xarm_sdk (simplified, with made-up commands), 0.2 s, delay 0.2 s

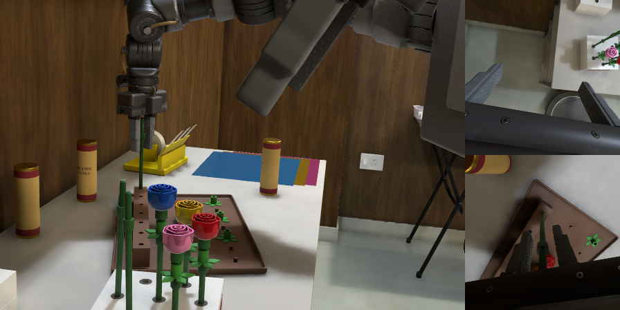R 547 -628 142, 0 0 -100, -73 -69 0, 30. L 509 312 409, 45 -22 -87, -45 -89 0, 110. Base. Camera 617 683 451, -20 -95 -24, -98 19 6
right.set_servo_cartesian([547.3, -628.1, 142.4, 179.8, 0.2, -46.6])
right.set_gripper_position(231)
left.set_servo_cartesian([508.9, 311.8, 408.7, 180.0, -29.9, -26.5])
left.set_gripper_position(850)
base.move(0.0, 0.0, 0.0)

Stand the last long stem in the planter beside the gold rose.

right.set_servo_cartesian([548.2, -628.3, 141.7, 179.8, 0.2, -46.6])
right.set_gripper_position(0)
left.set_servo_cartesian([509.1, 311.6, 408.6, 180.0, -29.9, -26.5])
